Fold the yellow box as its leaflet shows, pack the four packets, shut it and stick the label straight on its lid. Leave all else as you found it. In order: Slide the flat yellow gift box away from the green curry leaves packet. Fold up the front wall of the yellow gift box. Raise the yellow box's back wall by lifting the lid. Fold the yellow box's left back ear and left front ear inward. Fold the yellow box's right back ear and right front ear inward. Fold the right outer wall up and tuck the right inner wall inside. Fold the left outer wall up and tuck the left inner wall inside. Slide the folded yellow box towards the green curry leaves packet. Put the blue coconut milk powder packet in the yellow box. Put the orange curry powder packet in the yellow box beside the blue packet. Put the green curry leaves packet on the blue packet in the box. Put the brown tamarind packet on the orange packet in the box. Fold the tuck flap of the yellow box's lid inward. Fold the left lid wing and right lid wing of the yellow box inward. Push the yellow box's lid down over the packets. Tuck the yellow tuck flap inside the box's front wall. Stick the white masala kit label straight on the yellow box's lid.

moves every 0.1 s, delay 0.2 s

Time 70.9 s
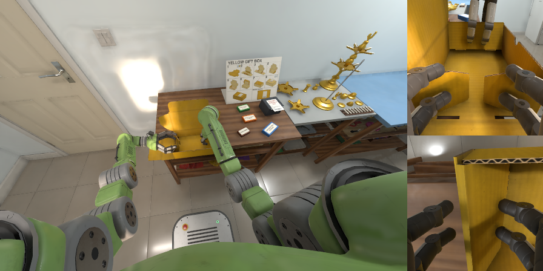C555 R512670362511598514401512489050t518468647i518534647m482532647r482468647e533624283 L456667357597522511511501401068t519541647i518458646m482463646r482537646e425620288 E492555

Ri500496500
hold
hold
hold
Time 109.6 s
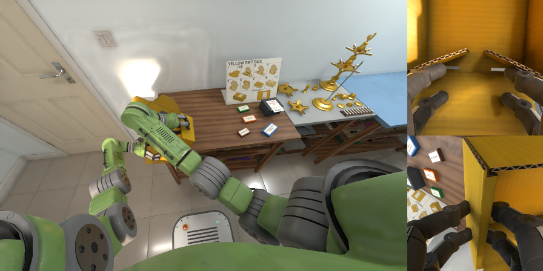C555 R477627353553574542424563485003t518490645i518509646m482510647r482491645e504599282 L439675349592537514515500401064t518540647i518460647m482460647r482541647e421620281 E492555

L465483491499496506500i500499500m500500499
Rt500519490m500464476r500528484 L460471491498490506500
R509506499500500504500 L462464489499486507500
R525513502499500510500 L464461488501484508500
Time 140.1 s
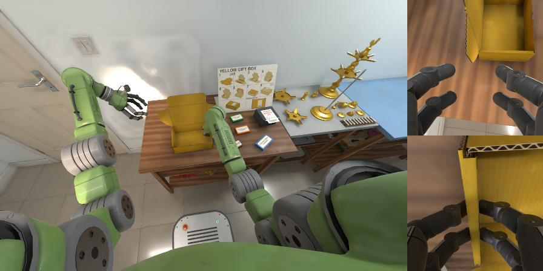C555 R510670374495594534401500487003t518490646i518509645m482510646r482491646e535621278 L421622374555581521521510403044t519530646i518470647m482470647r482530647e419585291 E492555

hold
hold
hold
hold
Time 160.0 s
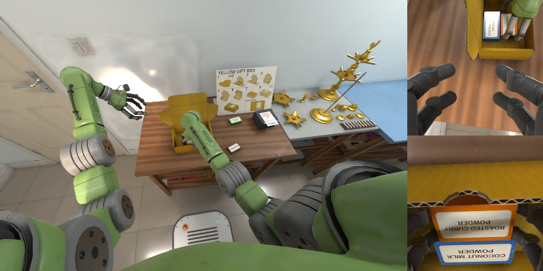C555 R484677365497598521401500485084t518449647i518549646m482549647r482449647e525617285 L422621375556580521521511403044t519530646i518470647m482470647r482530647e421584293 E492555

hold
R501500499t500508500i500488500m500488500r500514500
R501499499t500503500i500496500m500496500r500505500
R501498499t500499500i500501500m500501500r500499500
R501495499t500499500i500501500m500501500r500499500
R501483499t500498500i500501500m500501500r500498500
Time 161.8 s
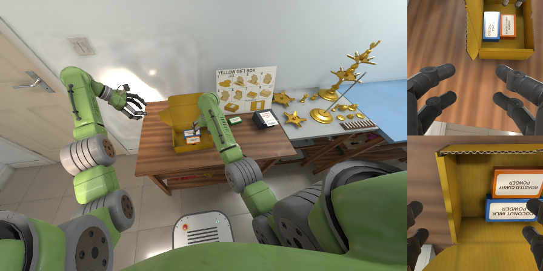C555 R512655373495598520402499481117t518433647i518566646m482566647r482434647e535611287 L422621375556580521521511403044t519530646i518470647m482470647r482530647e421584293 E492555

R554502520501497499500
R550505525501497499500
R546507531500497500500
R542510537500496500500
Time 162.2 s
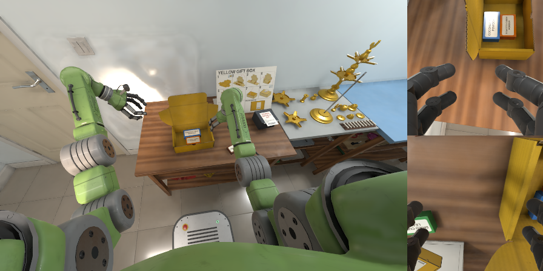C555 R535656382495598520403500476117t518433647i518566646m482566647r482434647e544610293 L422621375556580521521511403044t519530646i518470647m482470647r482530647e421584293 E492555

R537512542501496499500
R535513545501496499500
R531511542501496499500
R519506526502497499500
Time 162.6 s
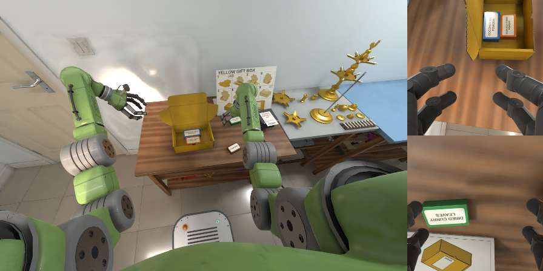C555 R552662399493598518405499470117t518433647i518566646m482566647r482434647e551604310 L422621375556580521521511403044t519530646i518470647m482470647r482530647e421584293 E492555

hold
R500499499
R499498498501500500500
hold
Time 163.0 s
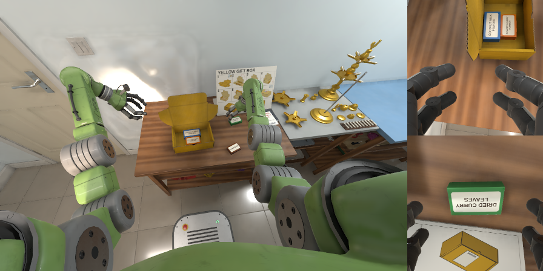C555 R557664405493598519406500467117t518433647i518566646m482566647r482434647e553600316 L422621374556580521521511403044t519530646i518470647m482470647r482530647e420584292 E492555

R499503500t500504500i500497500m500498500r500503500
R499517501t500506500i500494500m500495500r500505500
R499531501500501500500r500505500
R499534501t500503500i500495500m500496500r500505500
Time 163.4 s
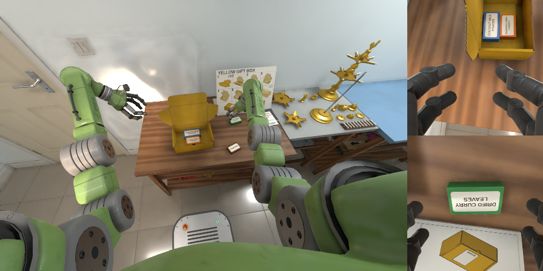C555 R557665406493598520406500467113t518436647i518564646m482565647r482435647e553601317 L422621375556580521521511403044t519530646i518470647m482470647r482530647e421584293 E492555

R499528501i500494500m500496500r500505500
R499515500t500502500i500494500m500496500r500505500
R499504499t500502500i500494500m500496500r500505500
Rt500503500i500494500m500495500r500505500
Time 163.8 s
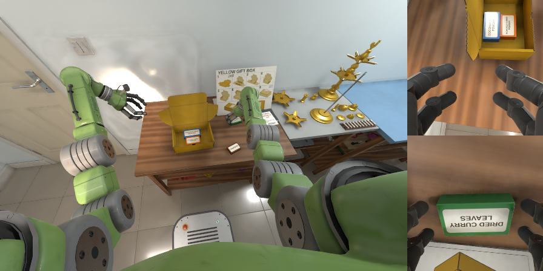C555 R556678407493598519405500468101t518440647i518557646m482559647r482442647e553602319 L422621374556580521521511403044t519530646i518470647m482470647r482530647e421584293 E492555

Rt500504500i500494501m500495500r500505500
Rt500504500i500494501m500495500r500505500
Rt500504500i500494501m500495500r500505500
Rt500504500m500495500r500505500
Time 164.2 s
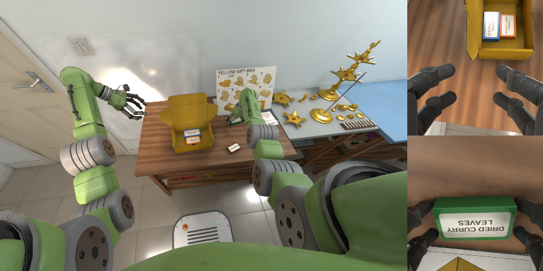C555 R556678407493598520405500468092t518445647i518553646m482553647r482449647e553602319 L422621375556580521521511403044t519530646i518470647m482470647r482530647e421584293 E492555

Rt500504500i500495500m500495500r500505500
Rt500504500i500495500m500499500r500501500
Rt500504500i500495500m500501500
Ri500495500
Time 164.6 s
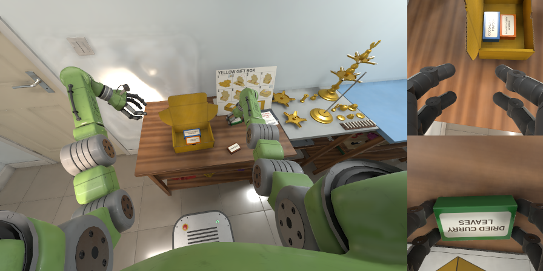C555 R556678407493598520405499468085t518450647i518550646m482550647r482451646e553602319 L422621375556580521521511403044t519530646i518470647m482470647r482530647e421584293 E492555

Rt500503500i500499500
R501498498t500502500i500494500m500494500r500506500
R500487498t500506500i500487500m500487500r500513500
R500473498t500510499i500481499m500482499r500517499
R498466496t500510500i500483500r500517499
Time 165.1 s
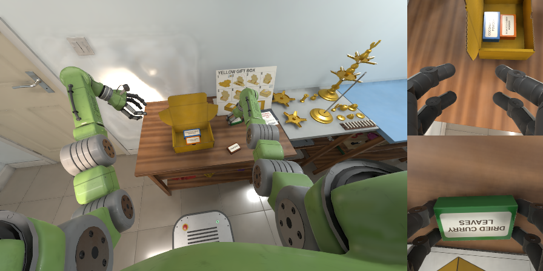C555 R556677407493598519405500468081t518452647i518549646m482549647r482452647e553602318 L422621374556580521521511403044t519530646i518470647m482470647r482530647e421584293 E492555

R495469490500501500500t500510500m500485500
R488475480500502500500m500486500e493508483
R481480470500503500500e490517476
R477483463499504500500i500485499
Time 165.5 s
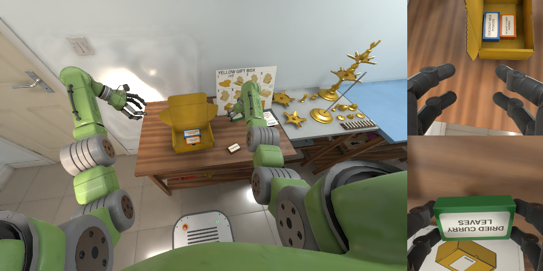C555 R554664403494598520405500469079t518452647i518547647m482548647r482453646e552603313 L422621374556580521521511403044t519530646i518470647m482470647r482530647e421585293 E492555

R475485460499505500500
R475486459499505501500
R476487461499505501500
R485491476
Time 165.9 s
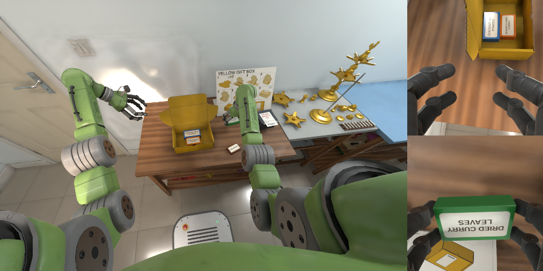C555 R543659387495598521403500476079t518452647i518547647m482548647r482453646e547611298 L422622375556580521521511403044t519530646i518470647m482470647r482530647e421585293 E492555

R494497491
hold
hold
R501499499
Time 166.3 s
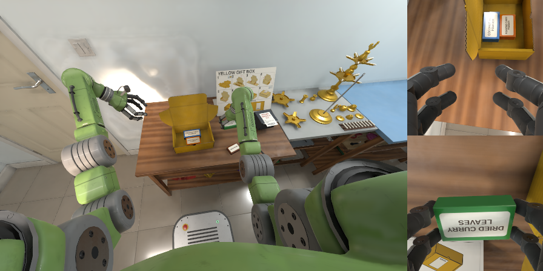C555 R540657382495598520402500478079t518452647i518547647m482548647r482453647e545612293 L422622375556580521521511403044t519530646i518470647m482470647r482530647e421585293 E492555

hold
R487499497
R464499495500501500500
R447500493
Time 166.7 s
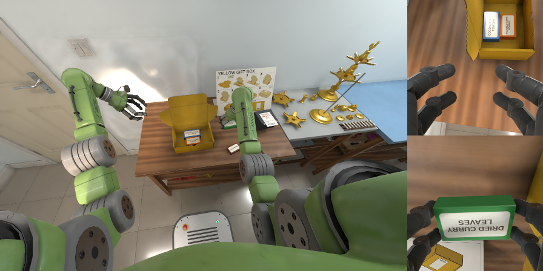C555 R535657381495598520402500478079t518452647i518547647m482548647r482453647e544612293 L422622375556580521521511403044t519530646i518470647m482470647r482530647e420585293 E492555

R441500493500501500500
R441499493500502500500
R442499493
R444500492500501501500
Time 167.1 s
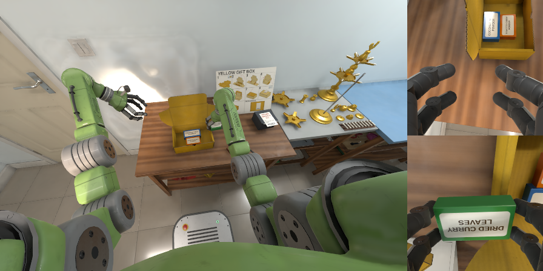C555 R511657379497598520402501481079t518452647i518547647m482548647r482453647e535611293 L422622375556580521521511403044t519530646i518470647m482470647r482530647e421585293 E492555

R445500493500501501500
R451506496501501501500
R462515500501501500500
R474524504500501500500
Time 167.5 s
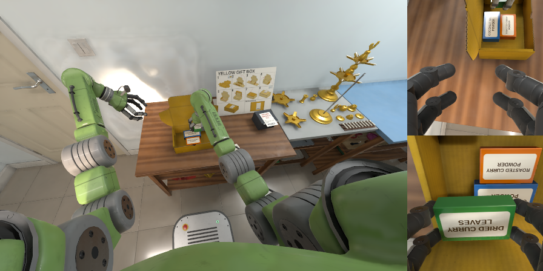C555 R488659377497598520402500483079t518452647i518547647m482548647r482453647e525608295 L422622375556580521521511403044t519530646i518470647m482470647r482530647e421585293 E492555

R484530507500501501500
R492529506
R498522503
R502513500
